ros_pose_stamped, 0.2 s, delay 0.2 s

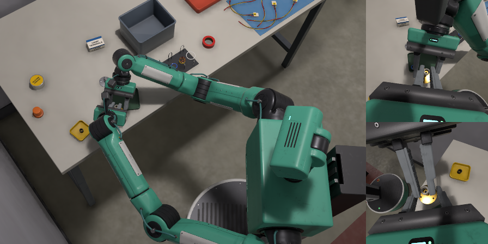R 621 -319 94, 10 63 -77, 99 -14 1, 49. L 622 -316 141, -10 -74 -67, -99 13 0, 15. Camera 450 397 1596, -5 -42 -91, -100 -4 8
right_pose: {position: {x: 0.6211, y: -0.3195, z: 0.0943}, orientation: {x: -0.710, y: -0.616, z: -0.260, w: 0.221}}
right_gripper: {position: 0.0488}
left_pose: {position: {x: 0.6215, y: -0.3159, z: 0.1409}, orientation: {x: 0.601, y: -0.687, z: 0.270, w: 0.306}}
left_gripper: {position: 0.0149}

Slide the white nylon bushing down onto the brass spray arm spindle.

right_pose: {position: {x: 0.6211, y: -0.3195, z: 0.0946}, orientation: {x: -0.710, y: -0.616, z: -0.261, w: 0.221}}
right_gripper: {position: 0.0390}
left_pose: {position: {x: 0.6206, y: -0.3167, z: 0.1375}, orientation: {x: 0.601, y: -0.688, z: 0.269, w: 0.306}}
left_gripper: {position: 0.0003}
